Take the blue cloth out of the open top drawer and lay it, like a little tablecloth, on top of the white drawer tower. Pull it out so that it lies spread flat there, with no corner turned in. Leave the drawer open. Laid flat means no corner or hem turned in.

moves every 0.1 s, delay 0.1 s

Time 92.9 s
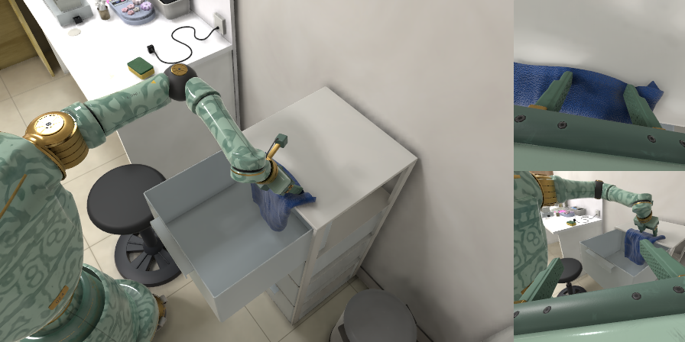C553 R444670289507508599597478495110e377698221 L524712401550579536558500419075e454659440

hold
hold
hold
hold
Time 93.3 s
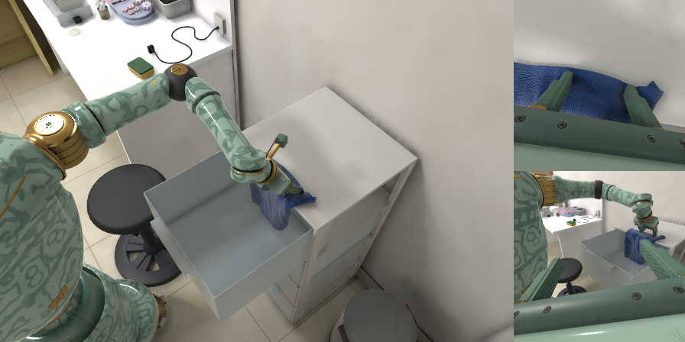C553 R444670289507508599597478495110e377698221 L524712401550579536558500419075e454659440

hold
hold
hold
hold
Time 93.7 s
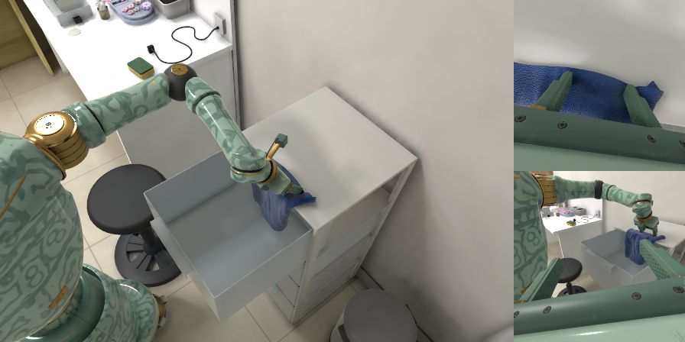C553 R444670289507508599597478495110e377698221 L524712401550579536558500419075e454659440

hold
hold
hold
hold
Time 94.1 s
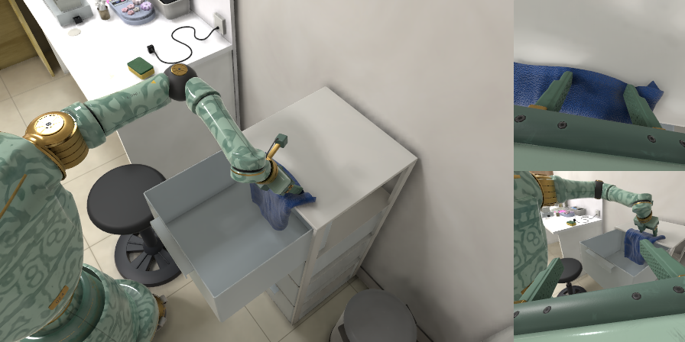C553 R444670289507508599597478495110e377698221 L524712401550579536558500419075e454659440

hold
hold
hold
hold
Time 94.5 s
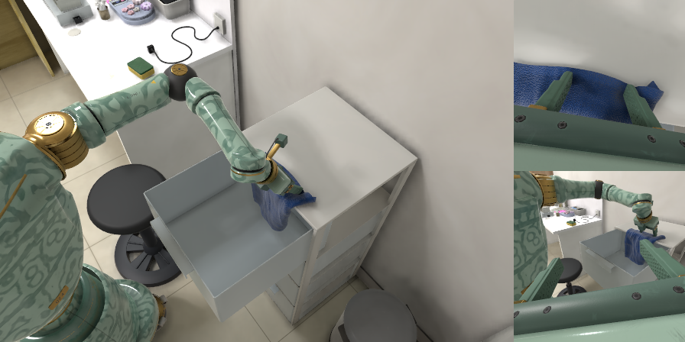C553 R444670289507508599597478495110e377698221 L524712401550579536558500419075e454659440

hold
hold
hold
hold
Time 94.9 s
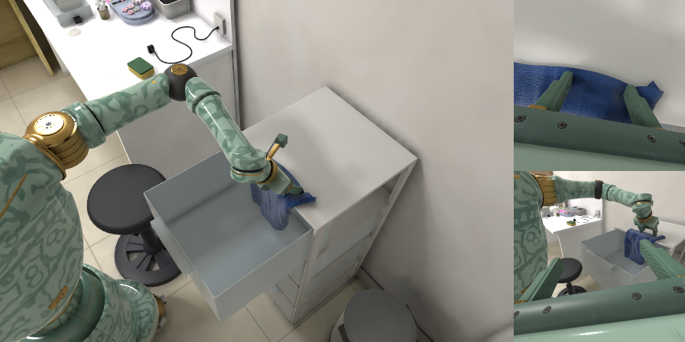C553 R444670289507508599597478495110e377698221 L524712401550579536558500419075e454659440

hold
hold
hold
hold
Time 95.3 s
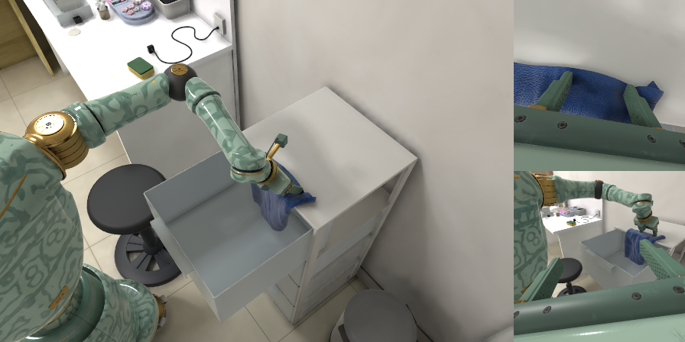C553 R444670289507508599597478495110e377698221 L524712401550579536558500419075e454659440

hold
L507501506500500500500
L514501512501501499500
L518501516502501498500
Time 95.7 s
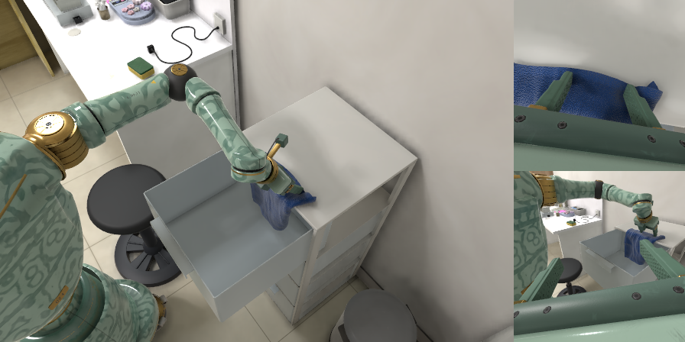C553 R444670289507508599597478495110e377698221 L526712402551579536558500419075e454659440

L519501517502501498500
L520501518502501498500
L520501518502501497500
L520501518502500497500
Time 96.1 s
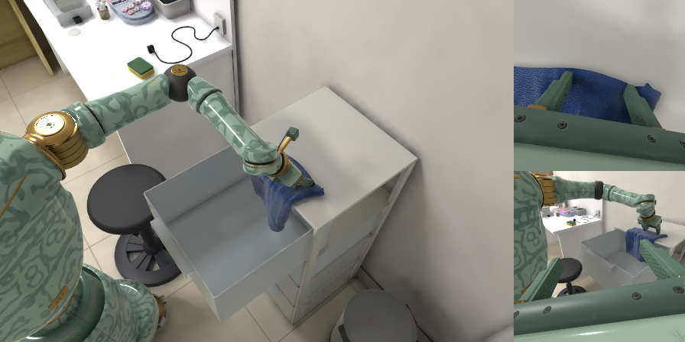C553 R444670289507508599597478495110e377698221 L534712408553576537557500418075e454660440

L520501518502500498500
L520501518502501498500
L520501518502501497500
L522501519503501497500
